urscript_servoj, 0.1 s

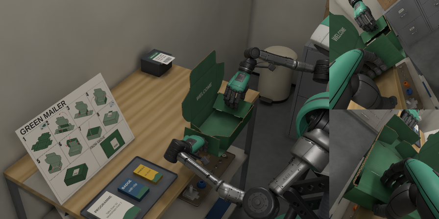R joints 40 40 -31 102 85 -82 -52, 462 -124 864, 0 8 -100, 3 100 8, 45, tips 15 16 125, 21 77 126, 5 76 126, -12 77 122, -28 79 109. L joints 28 48 -19 90 106 -82 -77, 459 220 837, 0 -33 -95, -3 94 -33, 55, tips 15 -12 124, 21 -82 125, 4 -81 125, -13 -83 121, -28 -85 110. Torso joints 235. Base. Camera -69 1288 1954, 43 -67 -60, -85 -53 -1
servoj([0.6980, 0.7023, -0.5422, 1.7761, 1.4804, -1.4373, -0.9092]) # right
rq_move(136) # right
set_thumb([0.015, 0.016, 0.125]) # right
set_index([0.021, 0.077, 0.126]) # right
set_middle([0.005, 0.076, 0.126]) # right
set_ring([-0.012, 0.077, 0.122]) # right
set_little([-0.028, 0.079, 0.109]) # right
servoj([0.4957, 0.8395, -0.3346, 1.5682, 1.8419, -1.4320, -1.3368]) # left
rq_move(109) # left
set_thumb([0.015, -0.012, 0.124]) # left
set_index([0.021, -0.082, 0.125]) # left
set_middle([0.004, -0.081, 0.125]) # left
set_ring([-0.013, -0.083, 0.121]) # left
set_little([-0.028, -0.085, 0.110]) # left
set_torso([0.235])
set_base([0.000, 0.000, 0.0000])

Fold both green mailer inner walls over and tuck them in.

servoj([0.6986, 0.7014, -0.5436, 1.7740, 1.4798, -1.4379, -0.9094]) # right
rq_move(138) # right
set_thumb([0.015, 0.017, 0.125]) # right
set_index([0.021, 0.076, 0.126]) # right
set_middle([0.005, 0.075, 0.126]) # right
servoj([0.4852, 0.8008, -0.3411, 1.5994, 1.8395, -1.3965, -1.3145]) # left
rq_move(107) # left
set_thumb([0.015, -0.011, 0.124]) # left
set_index([0.021, -0.083, 0.125]) # left
set_middle([0.004, -0.083, 0.125]) # left
set_little([-0.028, -0.085, 0.109]) # left
set_base([0.000, 0.000, -0.0002])
